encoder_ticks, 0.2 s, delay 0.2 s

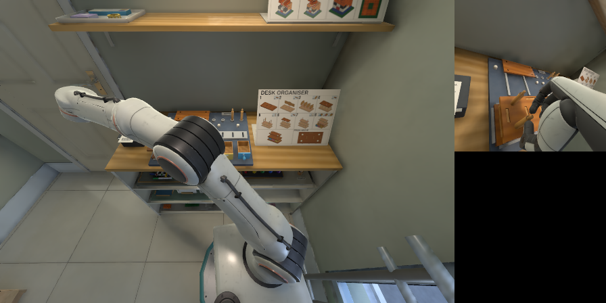R joints -53 36 65 -72 106 70, 560 434 155, 2 -3 -100, 69 -72 3, 9, tips 24 45 153, 25 87 156, 9 63 96, -14 60 84, -31 58 76. Torso joints 393. Base. Camera 18 149 655, 64 -8 -77, -12 -99 0
1441,2452,2787,1228,3260,2845,9,24,45,153,25,87,156,9,63,96,-14,60,84,-31,58,76,393,0,0,2048

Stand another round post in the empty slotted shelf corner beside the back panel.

1442,2449,2763,1214,3289,2813,10,24,44,154,25,90,156,9,62,105,-14,56,91,-30,56,84,394,0,0,2048
